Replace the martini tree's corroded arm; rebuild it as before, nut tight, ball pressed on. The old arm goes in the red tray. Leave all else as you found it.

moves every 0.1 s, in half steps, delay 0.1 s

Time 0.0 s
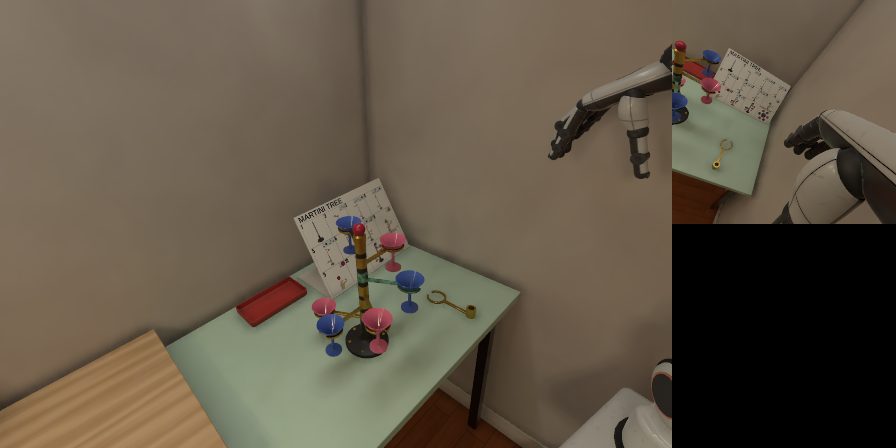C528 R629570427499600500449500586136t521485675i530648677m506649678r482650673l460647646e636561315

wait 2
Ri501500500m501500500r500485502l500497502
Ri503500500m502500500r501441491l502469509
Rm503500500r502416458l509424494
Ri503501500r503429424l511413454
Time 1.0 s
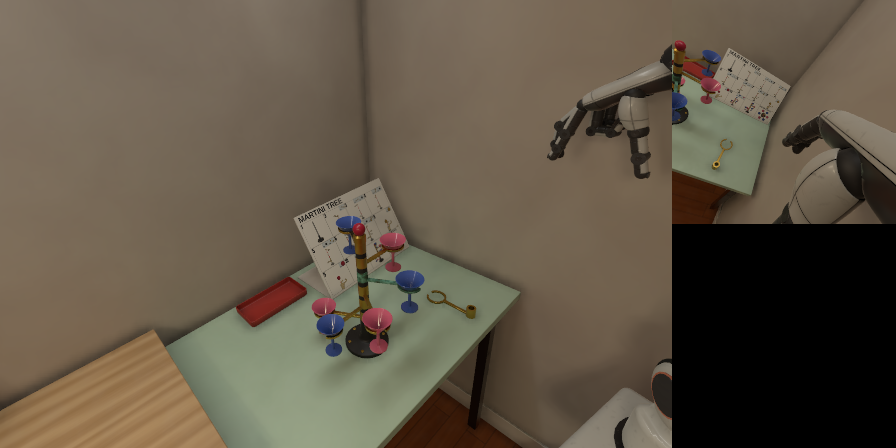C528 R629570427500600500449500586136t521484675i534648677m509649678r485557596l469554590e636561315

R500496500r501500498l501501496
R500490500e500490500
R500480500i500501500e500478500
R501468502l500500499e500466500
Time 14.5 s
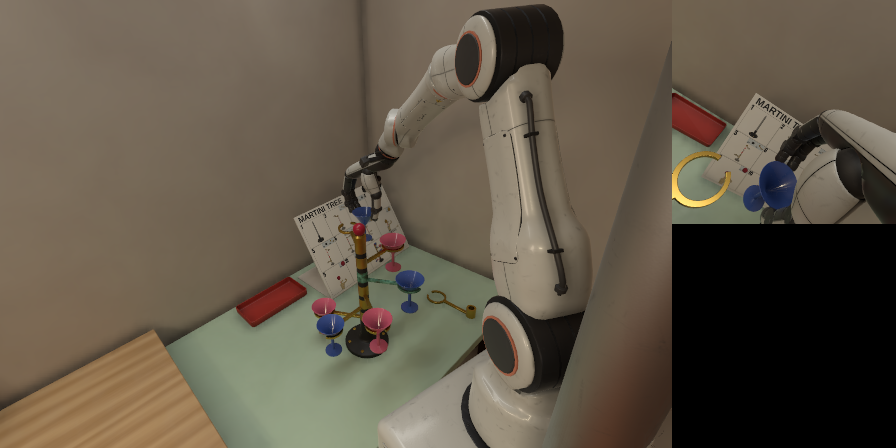C528 R511619487499600501439499579065t521523677i534609678m509610678r486558590l470556582e552511371

R570574530502506499500
R570576530502506499500
R569572531504506498500
R570572533504506498500
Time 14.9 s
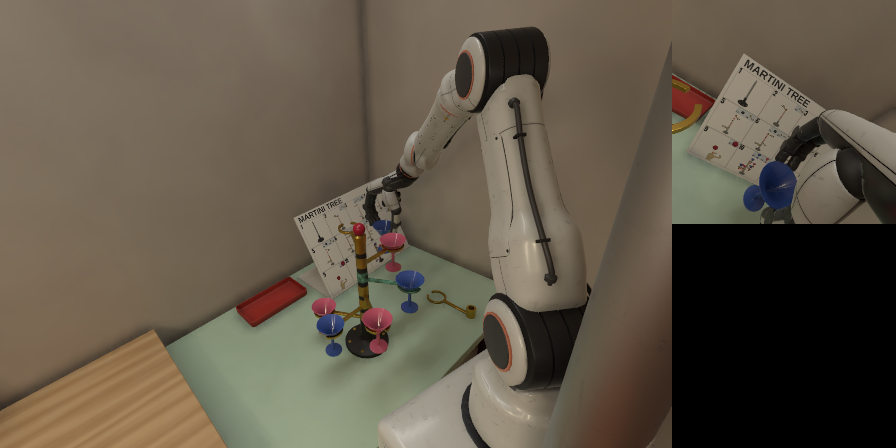C528 R526636494499600501442499581065t521523677i534609678m509610678r486558590l470556582e556517382

R570574533502506499500
R567574532502506499500
R560574526504506498500
R548570521
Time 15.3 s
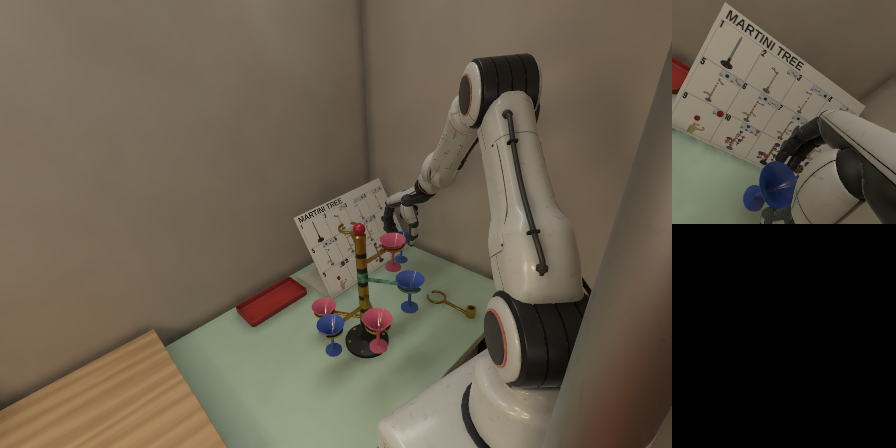C528 R541652502500600501445499584065t521523677i534609678m509610678r486558590l470556582e561527394

R528566511
R508558503
R499542498t501502500r500500499l500500499
R499522498
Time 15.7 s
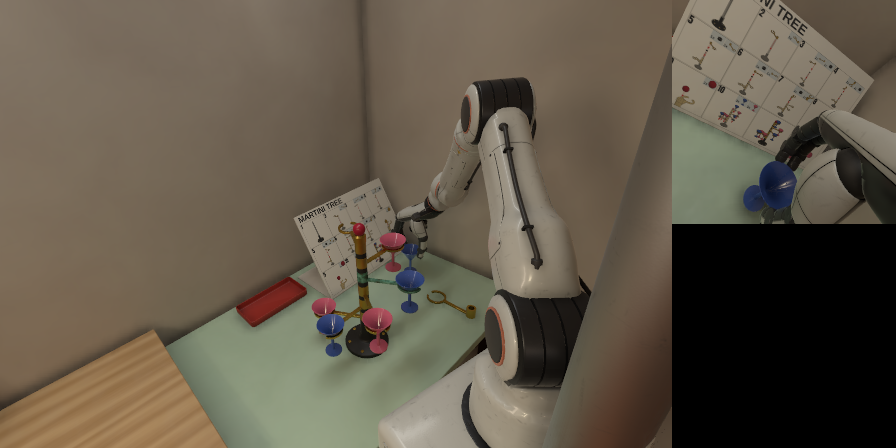C528 R548667506500600502446498584065t521523677i534609678m509610678r486558590l470556582e564536402

hold
hold
Rt501503499m500498499
R499498498i499498500
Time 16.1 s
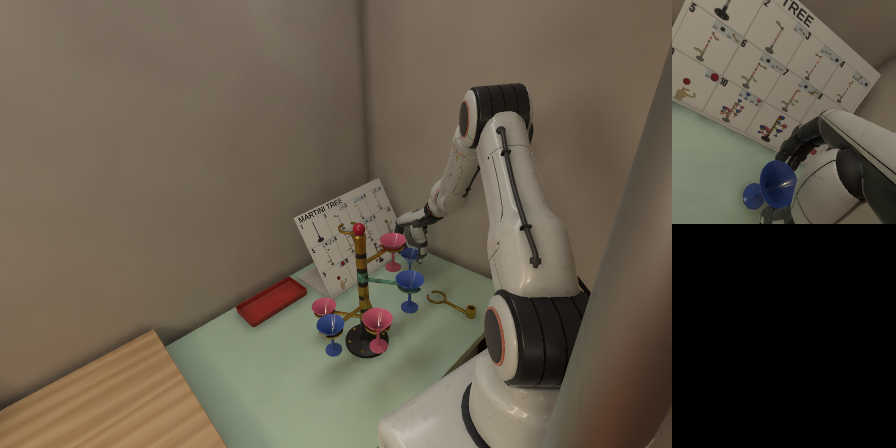C528 R548671506500600503447498585064t522524677i534608678m509609678r486558589l469556581e564537403

Rm500498500
Rt500501500
R498498496
hold
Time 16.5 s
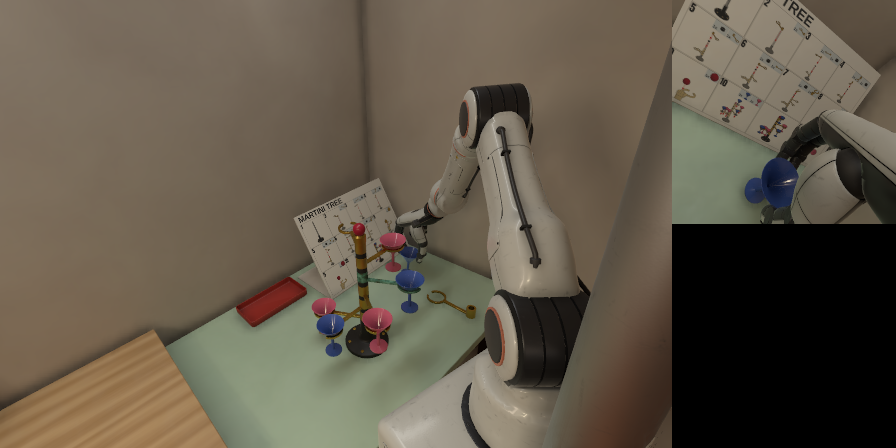C528 R548671506500600503447498585061t522525676i533607678m509607678r486558589l469556581e564537403

Rt499502500m500499500
Ri501499500
hold
Ri500498500
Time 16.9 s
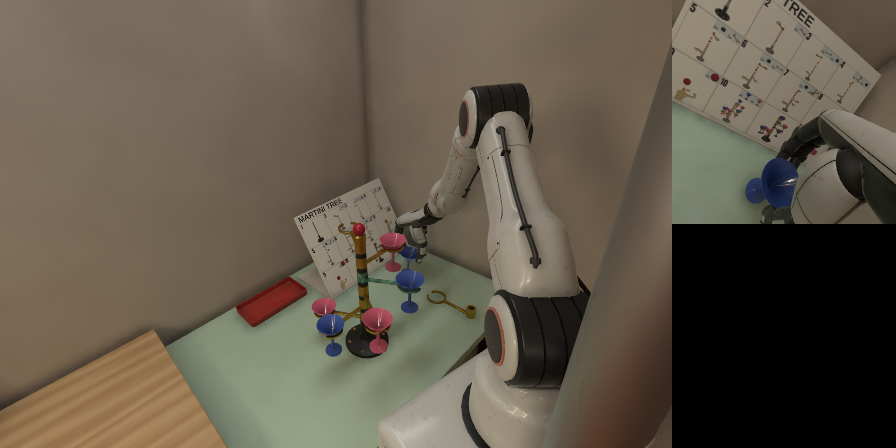C528 R547671506500600503447498585060t522526676i533607678m509607678r486558589l469556581e564537403

Rt500501500i500499500
Rt501500500i499500500m500501500
Rt500499500i500502500
Rt500498500i500503500m500502500
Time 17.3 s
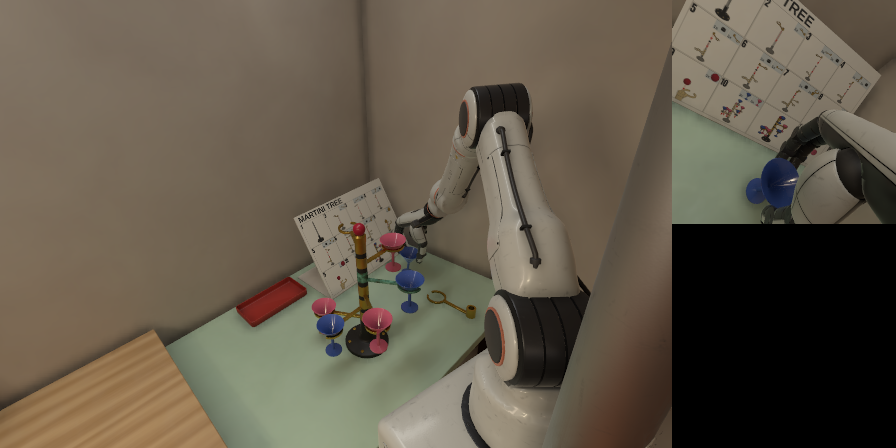C528 R547671506500600503447498585060t522525676i533607678m509607678r486558589l469556581e564537403

Rt500497500i500503500m500503500
Rt500496500i500503500m500503500
Rt500492500i500508500m500508500r500500502l500500502
Rm500507500r500500503
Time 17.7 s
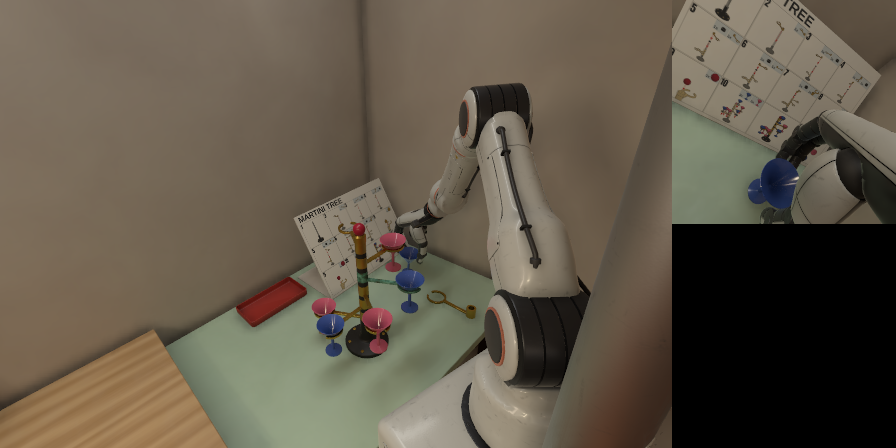C528 R547671506500600503447498585067t522522676i533611678m509611678r486558589l469556581e564537403

Rl500500503
Rr500500503l501500502
hold
hold
R499484498
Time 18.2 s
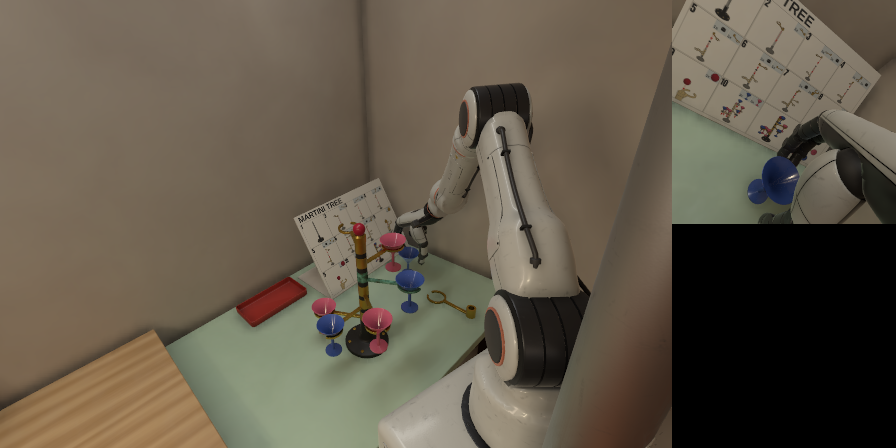C528 R547671506500600503447498585080t522516676i534617678m509617678r486557593l470556584e564537403

R498460496500502500500
R497432495500506500500
R496410487500512500500
R493398481500518500500
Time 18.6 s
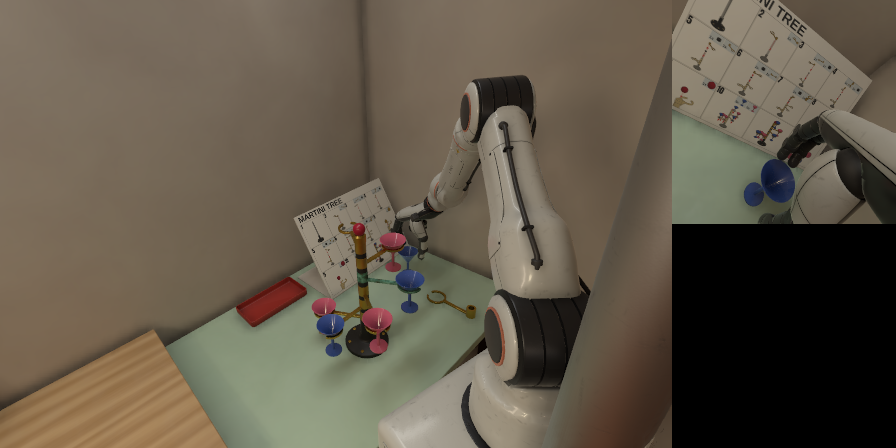C528 R547663505500600503448497586080t522516676i534617678m509617678r486557594l470556584e563533399

R488396477500524500500
R488398477498526501500
R488400477498524501500
R488400477497524499500
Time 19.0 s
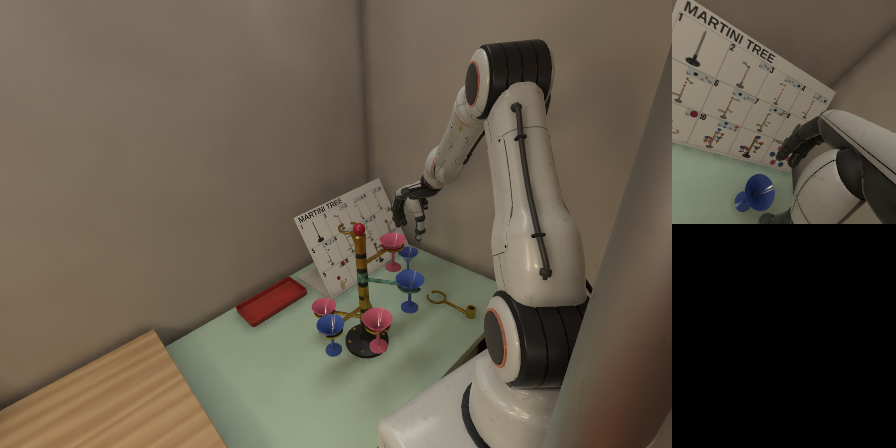C528 R546642501500600503463497593080t522516676i534617678m509617678r486557594l470556584e560519385

R489402474497524499500
R489402472497526499500
R485406465497526499500
R480414454499528498500
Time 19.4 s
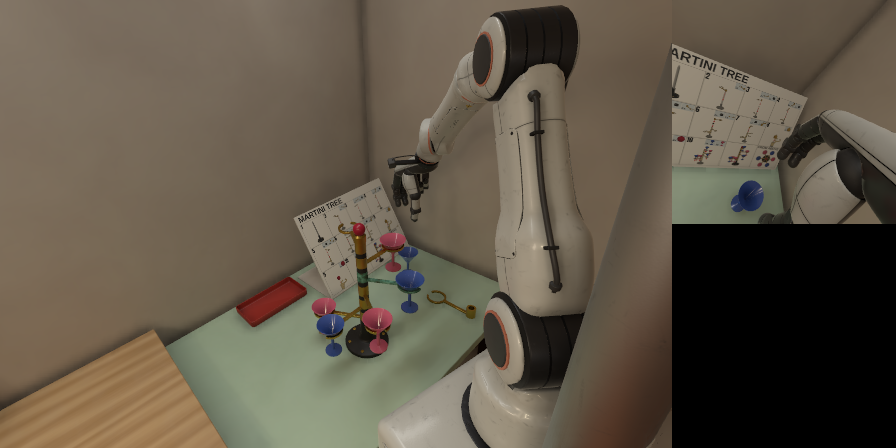C528 R543621495500600502482498598080t522516676i534617678m509617678r486557594l470556584e558510370

R472436434497530499500
R464458418498530501500
R460478406497528499500
R459498404497526499500
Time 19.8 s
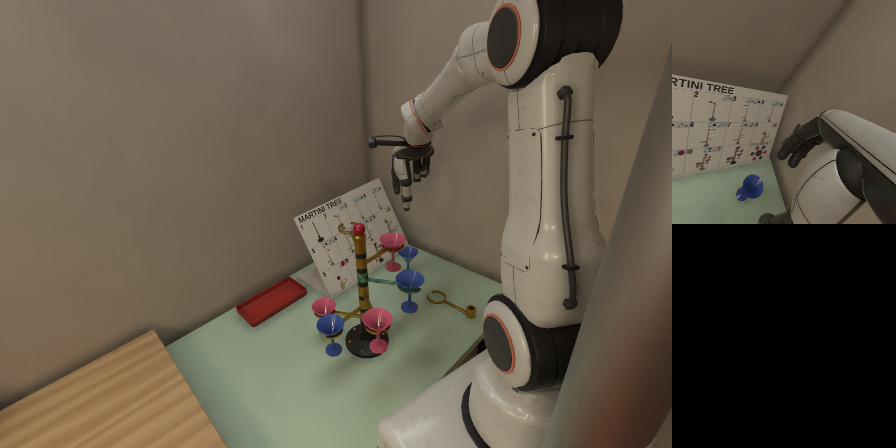C528 R538606482500600503505497600080t522516676i533617678m509617678r486557594l470556584e556504352

R459514404497526499500
R461526408496524500500
R465534419496522500500
R473544435496518500500
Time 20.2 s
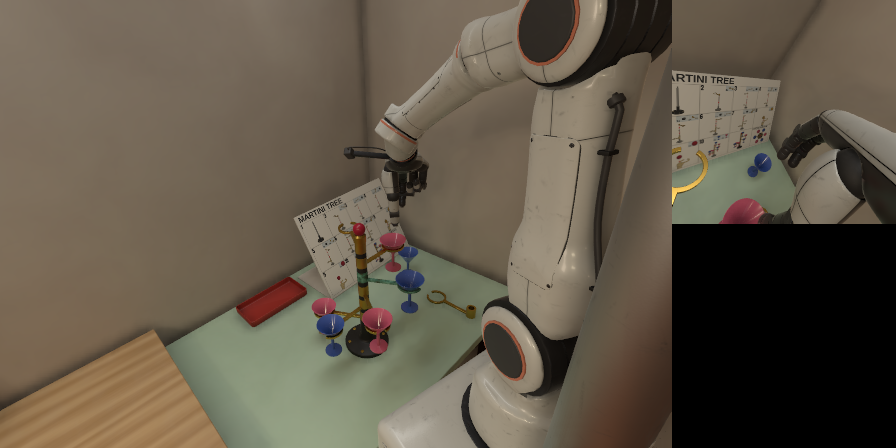C528 R530608462500600503524497597080t522516676i534617678m509617678r486557594l470556584e557502338

R486552462496512500500
R494556483
R497546495
R501530497
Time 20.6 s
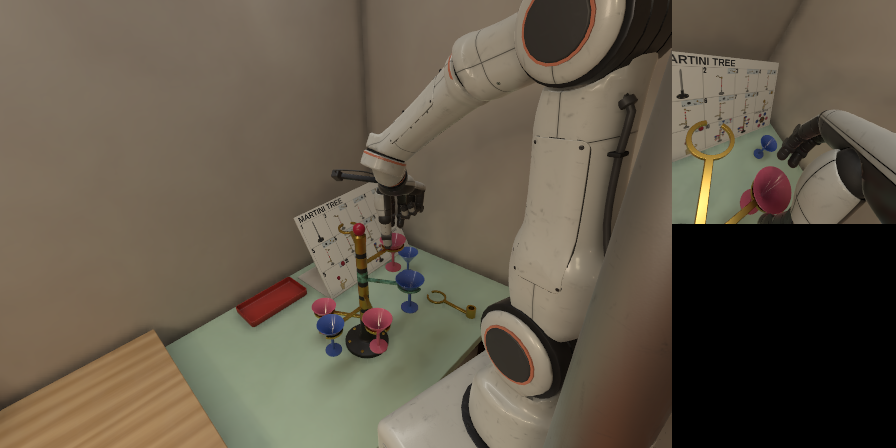C528 R526619453501600502534498594080t522516676i534617678m509617678r486557594l470556584e556502338

R501512497
hold
hold
hold
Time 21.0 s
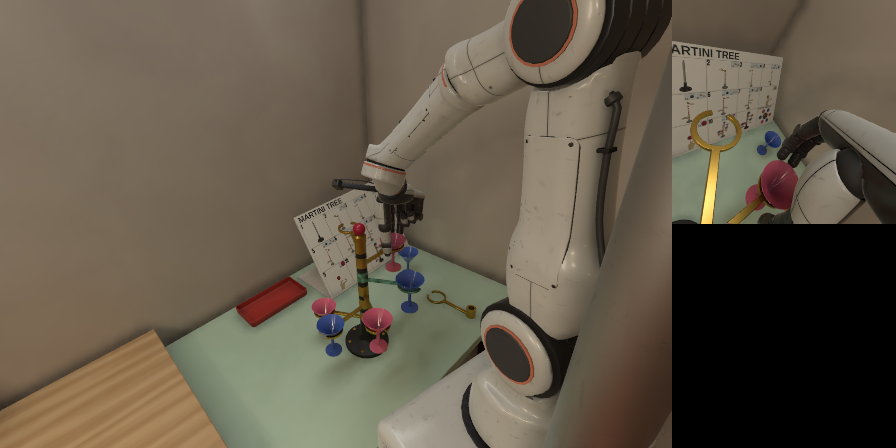C528 R526623452501600502534498594080t522516676i534617678m509617678r486557594l470556584e555502340

R502500499
hold
R504502500
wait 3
R501498502
R502496504502502499500
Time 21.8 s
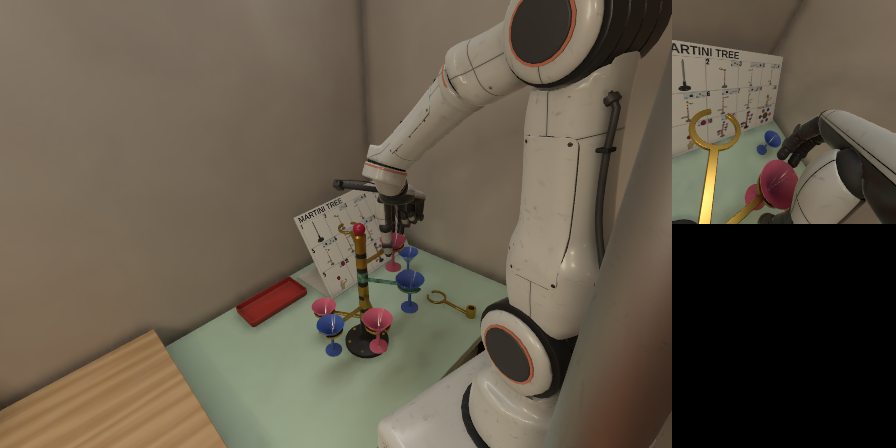C528 R527623453501600501534498594080t522516676i534617678m509617678r486557594l470556584e555502340

hold
hold
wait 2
Rt500504500i500498500m500497500
Rt500509500i500492500m500491500
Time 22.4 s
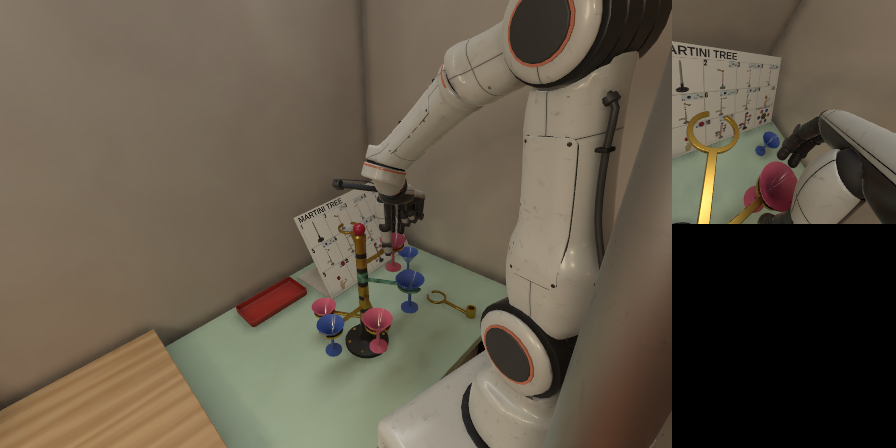C528 R527623453501600502534498594080t522516676i534617678m509617678r486557594l470556584e555502341

Rt500506500i500489500m500490500
Rt500504500i500495500m500495500
Rt500503500i500496500
Rt500501500i500499500m500499500r500500499
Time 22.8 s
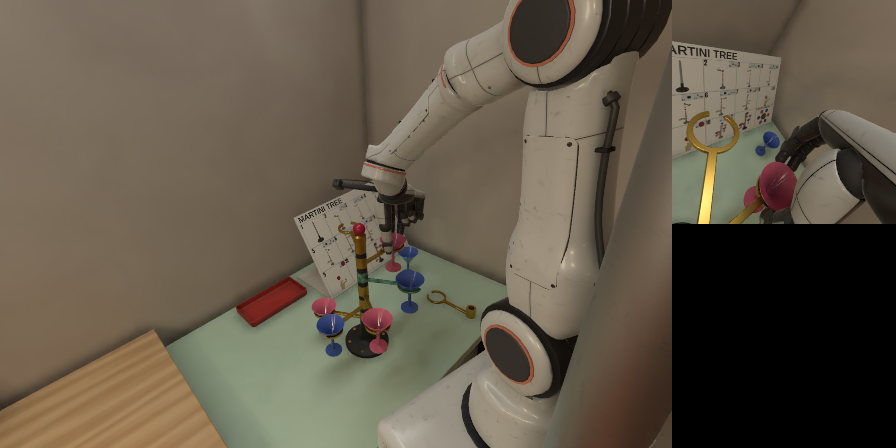C528 R527623453501600502534498594065t522522677i534609679m509609678r486557594l470556584e555502341

R502496499r500500498l500500498
R502484499t500502500i500498500m500497500r500500497
R502468499r500500497l500500498
R500460500l501500498
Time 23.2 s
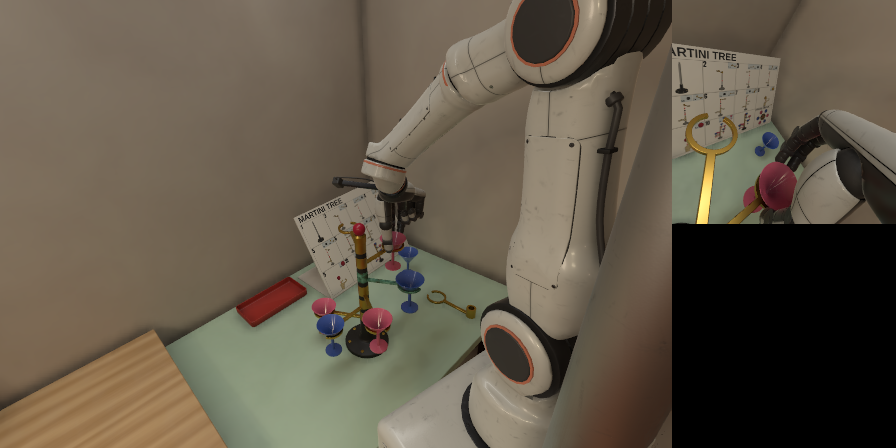C528 R527621453501600502534498594064t522522677i534607679m509608678r486557591l469556582e555502340

R500462500
R500476500i500499499
R502492499
hold
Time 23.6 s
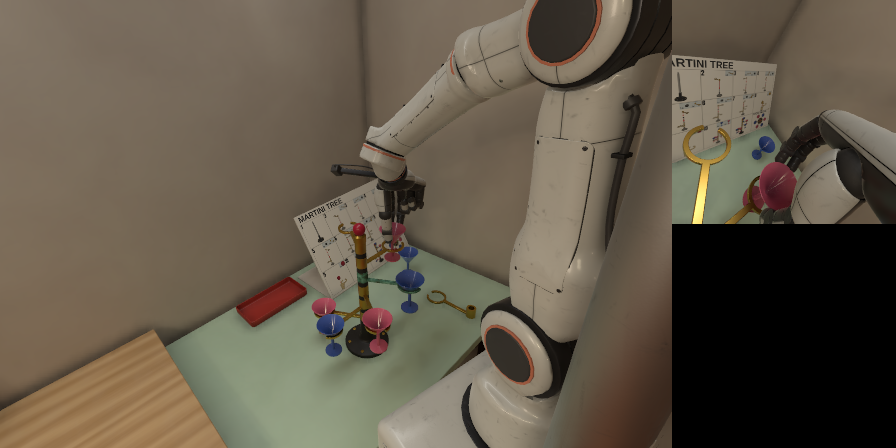C528 R527614453501600502534498594064t522522677i534607678m509607678r486557590l470556581e557502336

hold
R519494511
R537490524
R546488535
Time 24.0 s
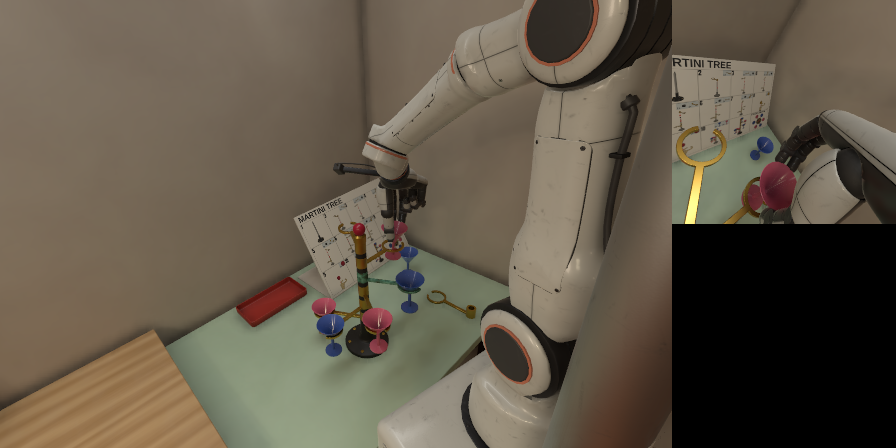C528 R529614455501600502534498594064t522522677i534607678m509607678r486557590l470556581e557502336

R551490540
R555502535500508500500
R559518529500516500500
R563538520499524498500
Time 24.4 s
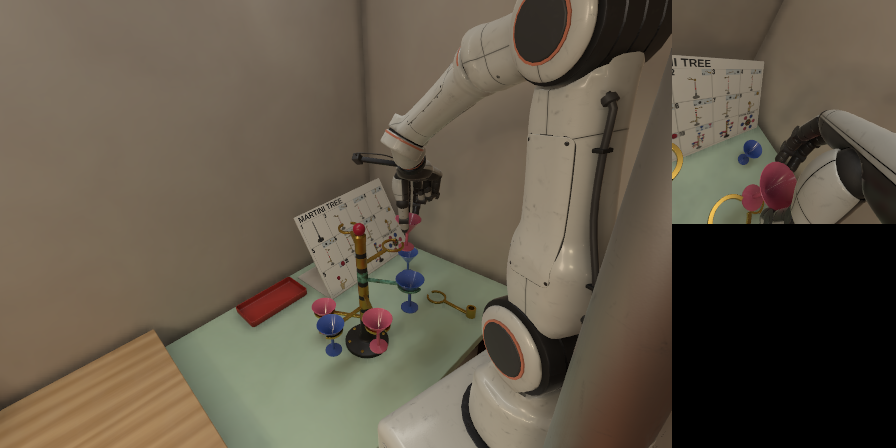C528 R540613463500600501538499593064t522522677i534607678m509607678r486557590l470556581e556502340

R571554516501532497500
R576562514501534497500
R575562512499534498500
R575562512498536496500
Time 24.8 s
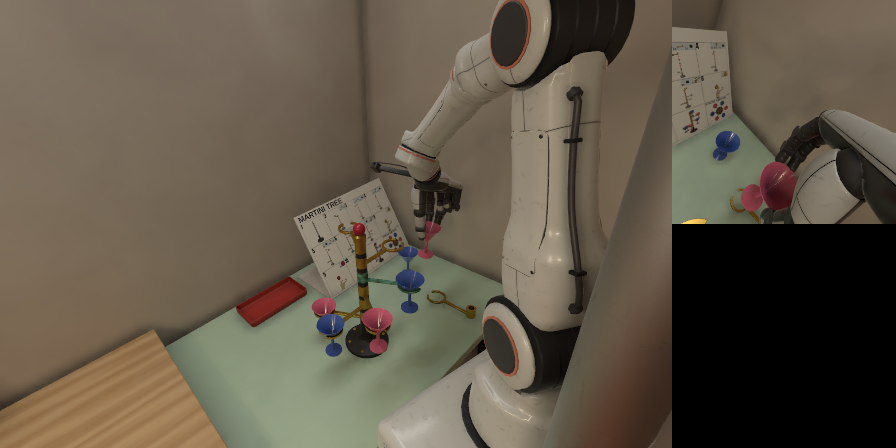C528 R556625467501600499557500582064t522522677i534607678m509607678r486557590l470556581e555504351

R576562514500538496500
R574562515500536496500
R576564514500536496500
R575562512500536496500
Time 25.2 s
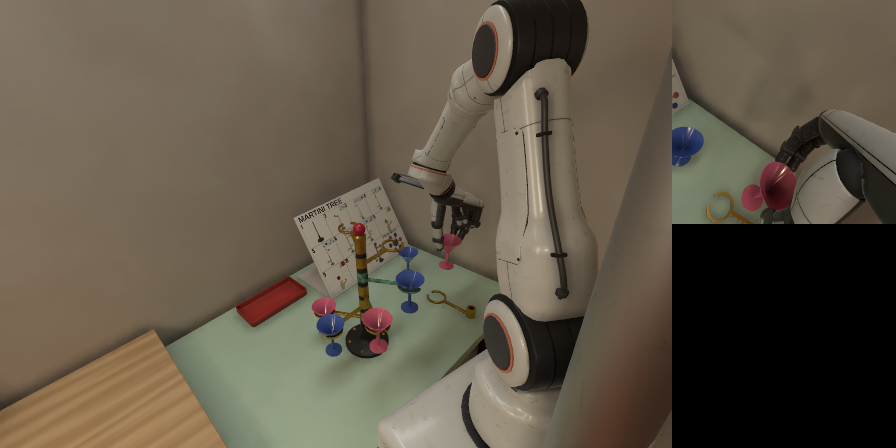C528 R572639471501600497577501564064t522522677i534607678m509607678r486557590l470556581e555509366

R575562512500536496500
R576562514498536496500
R571562514498534496500
R558562509500528496500
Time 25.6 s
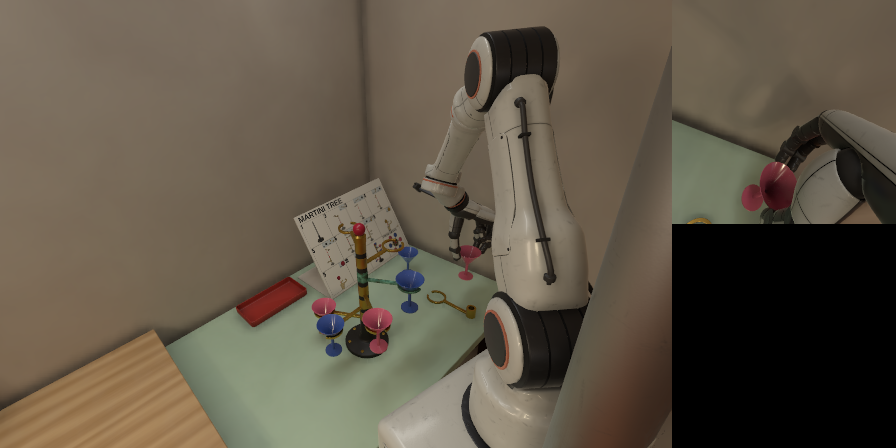C528 R588653474501600495591501541064t522522677i534607678m509607678r486557590l470556581e558517381

R543562506500520496500
R523558502501512497500
R507552501
R499536498
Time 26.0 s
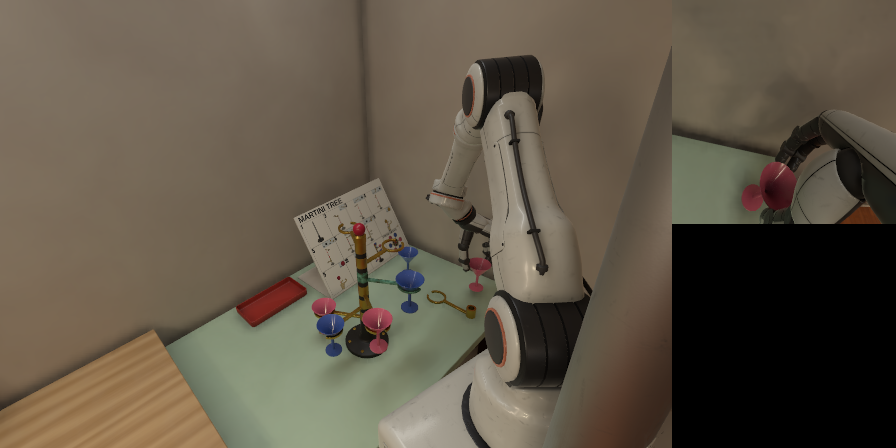C528 R596666476501600494596501529064t522522677i534607678m509607678r486557590l470556581e562526393

R499520498
R499508498
hold
hold
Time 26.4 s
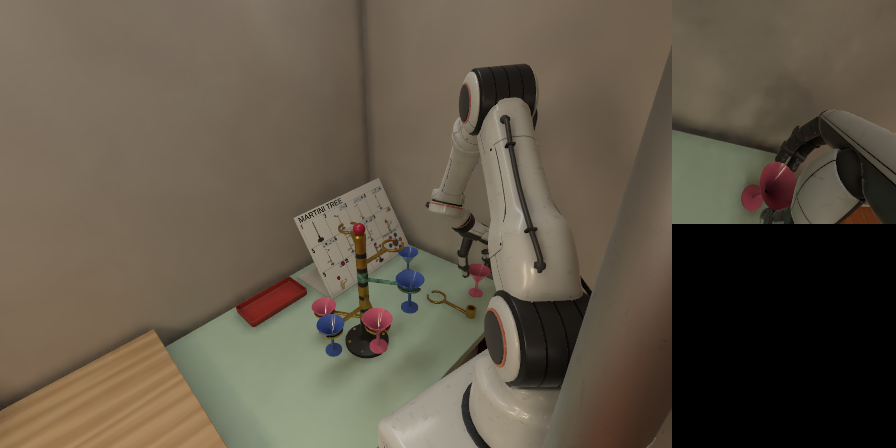C528 R596671476502600495596500529064t522522677i534607678m509607678r486557590l470556581e562529396

hold
hold
hold
R498496496
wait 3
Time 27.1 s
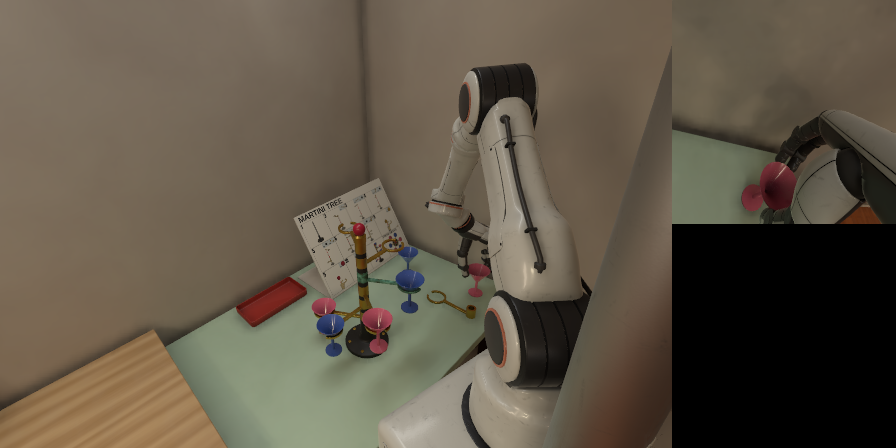C528 R596670476502600495596500529064t522522677i534607678m509607678r486557590l470556581e561529396

Rt500501500m500499500
Rt499500500i500499500m500499500
Rt500499500i500501500m500501500
Rt500498500i500502500m500502500
Rt500498500i500503500m500503500
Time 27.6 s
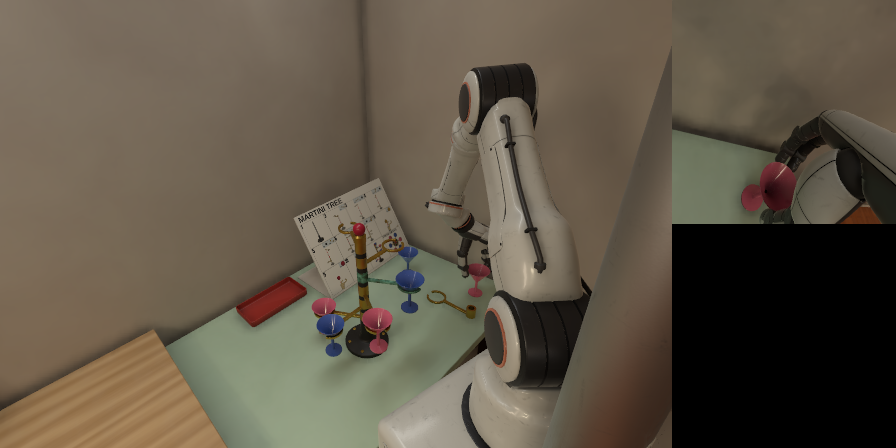C528 R596670476502600495596500529065t521521677i534607678m509608679r486557590l470556581e561529396

Rt500497500i500504500m500503500
Rt500494500i500508500m500508500r500500502l500500501
Rt500496500r500500503l500500502
Rm500505499l500500503
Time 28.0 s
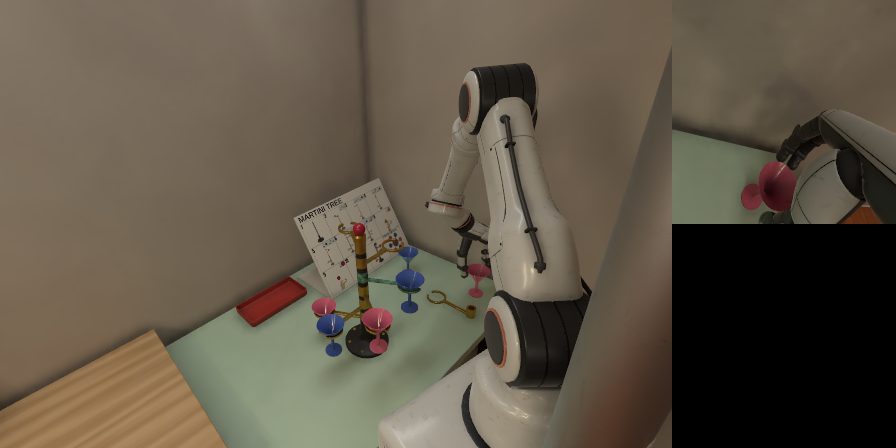C528 R596670476502600495596500529076t521517677i534614678m509614679r486557591l470556582e561529396

Rr500500502
R498486496
R498464496
R488444488502502499500
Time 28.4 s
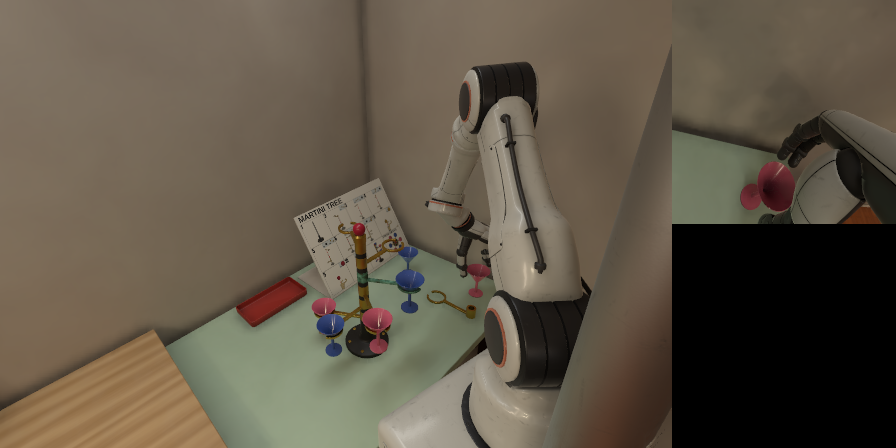C528 R596668476502600495596500529080t521515677i534616678m509617678r486557593l470556584e561529396

R472436474502504499500
R455438462500506500500
R442442450500508500500l500500501
R433446446500510500500
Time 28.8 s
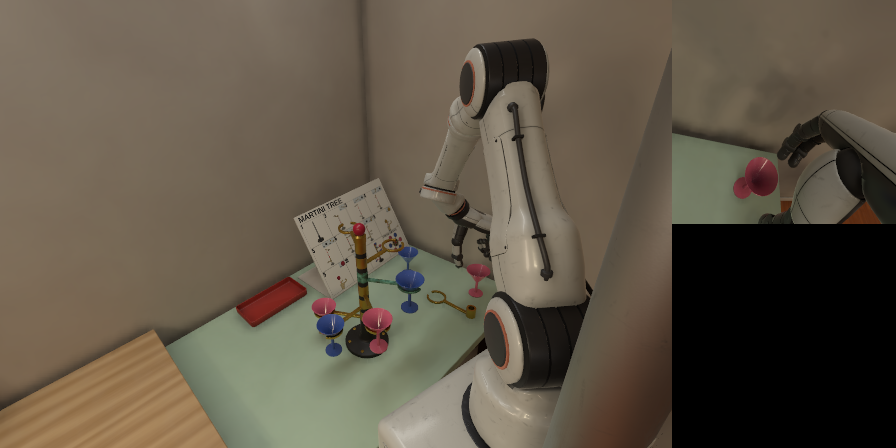C528 R589655470502600496597499525080t521515677i534617678m509617678r486557593l470556584e558520386

R432446444500510500500
R431446442500508500500
R431448442499508503500
R432448444499510503500
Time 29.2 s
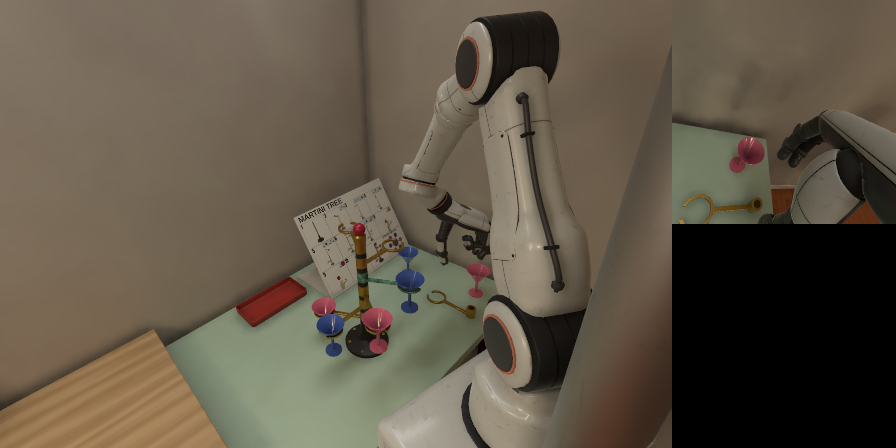C528 R574644458503600498598497519080t521515677i534617678m509617678r486557593l469556585e553512373

R432448444498510501500
R432448444498510501500
R432446444499510503500
R431452442499510503500
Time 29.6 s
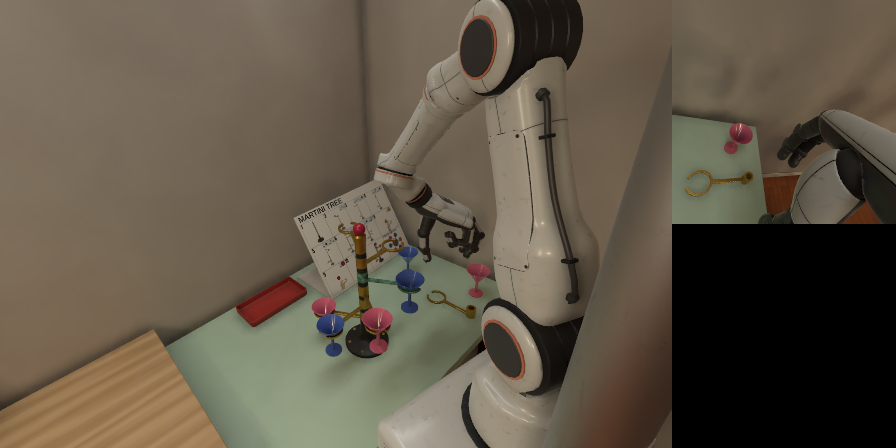C528 R559632446503600500599497511080t521515677i534617678m509617678r486557593l469556585e550507360

R429460441498508501500
R426470441498508501500
R423482438499510503500
R431496442499510503500
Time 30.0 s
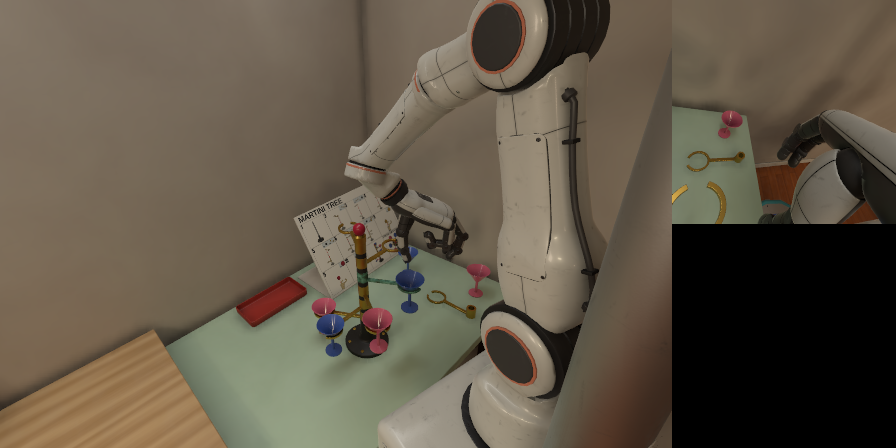C528 R544624433503600501600497505080t521515677i534617678m509617678r486557593l469556585e550504350

R447506455
R463520471496504502500
R482536486
R493542495
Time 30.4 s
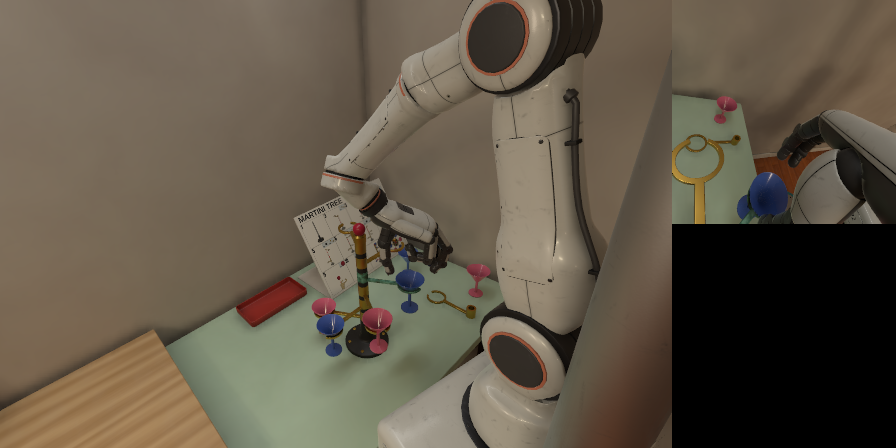C528 R533627424503600501600497500080t521515677i534617678m509617678r486557593l469556585e547504349

R501536497499500503500
R502522499
R502508499
hold
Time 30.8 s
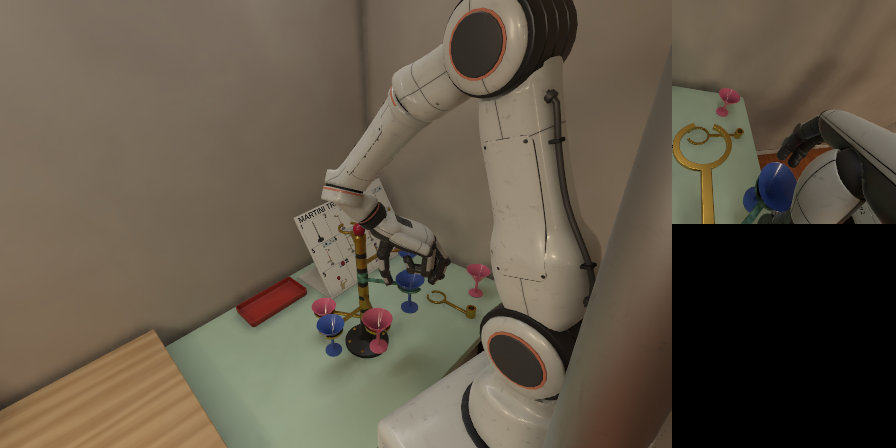C528 R533633424502600500600498500080t521515677i534617678m509617678r486557593l469556585e544505352

hold
hold
R502500499
R503500501
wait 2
R502500499
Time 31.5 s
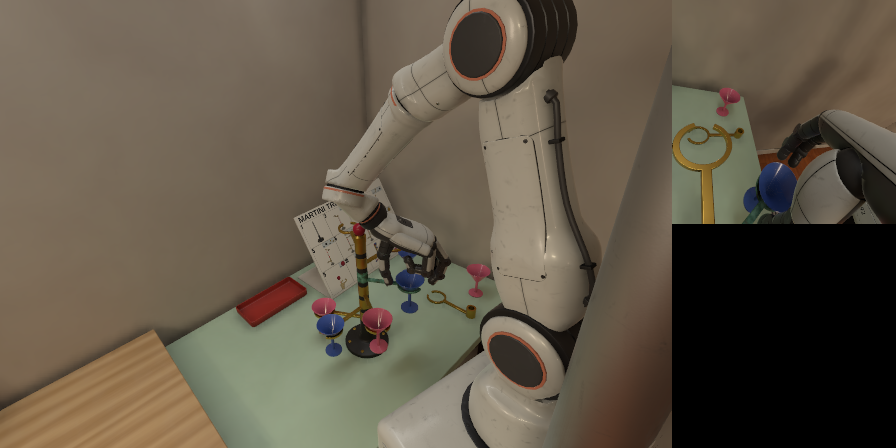C528 R533634424502600500600498500080t521515677i534617678m509617678r486557593l469556585e544505353

hold
hold
R501500497
R501502497
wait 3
Rt500506500i500494500m500495500
Rt500511500i500490500m500489500
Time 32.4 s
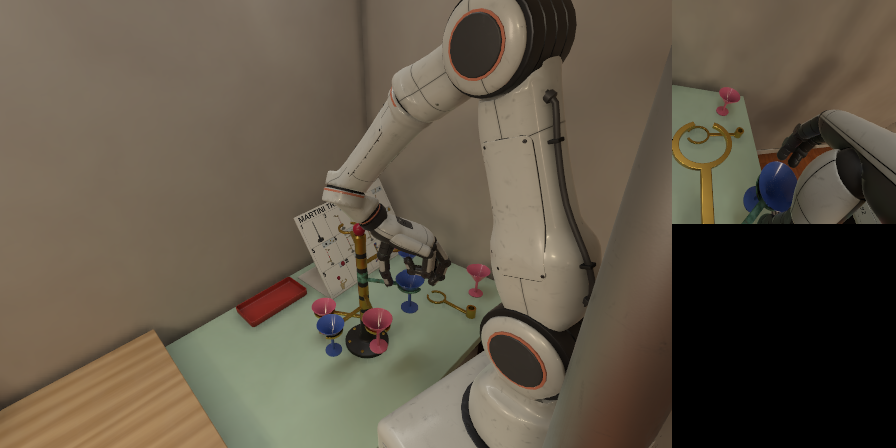C528 R533634424502600500600498500080t521515677i534617678m509617678r486557593l469556585e544506353

Rt500502500i500499500m500499500r500500499l501500499
Rt500502500i500499500m500499500r500500498l501500498
Rt500499500i500497500m500497500r500500501l501500500
Rt500502500i500498500m500497500r499500500l500499500
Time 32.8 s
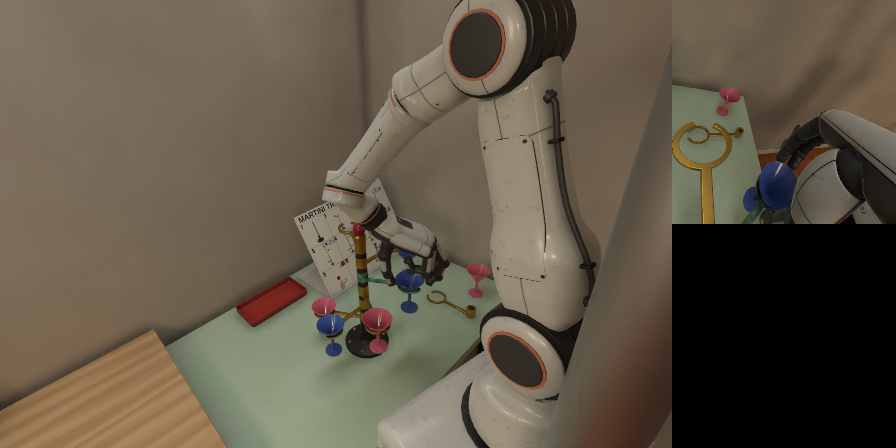C528 R533634424502600500600498500070t521521677i534612678m509613678r486557593l470556584e544506353

Ri500499500r500500499l500500499
Rt500505500i500498500m500498500r500500501l500500501
Rt500502500i500499500m500499500r500501500l501500500
Rr500501499l500500499
R502490499t500502500i500499500m500499500r500501497l500500497
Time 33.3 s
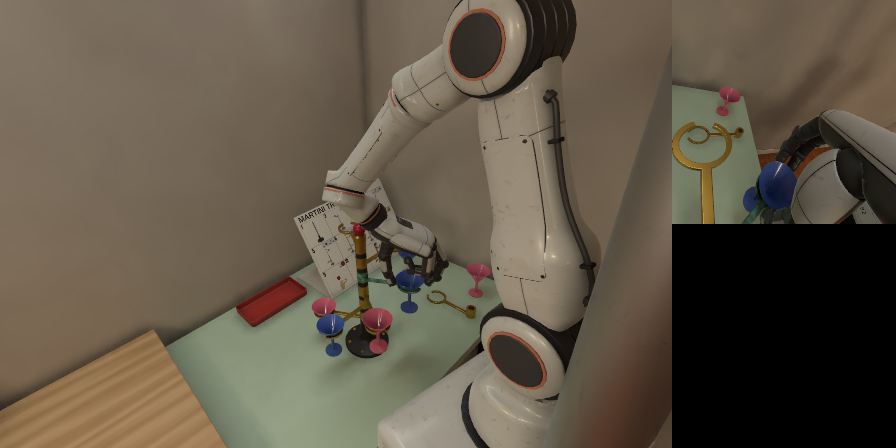C528 R533634424502600500600498500064t521523677i534608678m509609678r486557593l470556584e544506353

R502476499
R500464500r500500498
R502460499i500498500m500498500
R502468499
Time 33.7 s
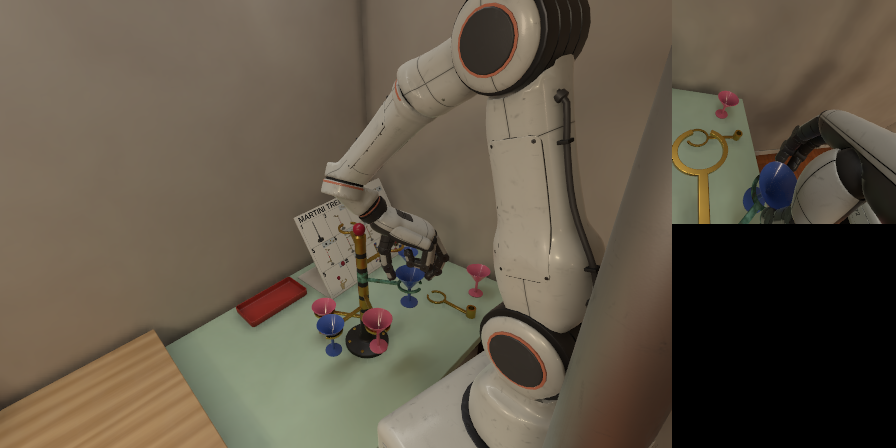C528 R533628424502600500600498500064t521523677i534608678m509608678r486558590l470556582e546505350

R502484499l501501499
R500496500
hold
hold
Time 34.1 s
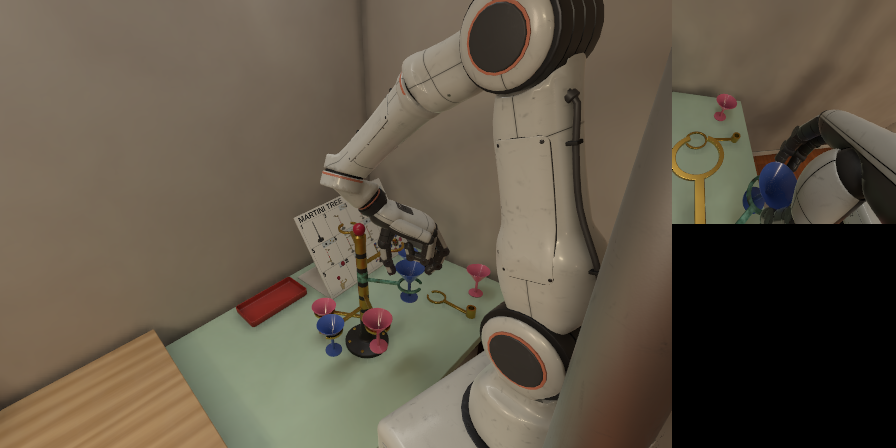C528 R533625424502600500600498500064t521523677i534608678m509608678r486558590l470556581e547504348

R522496491
R543490483
R558488478
R557488476
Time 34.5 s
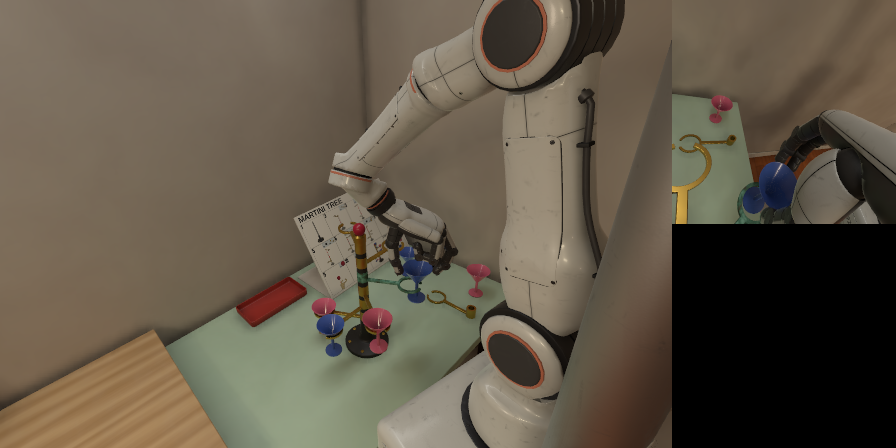C528 R539624422501600500600499500064t521523677i534608678m509608678r486558590l470556581e550503345

R539494470
R515500462
R482508446
R460516433
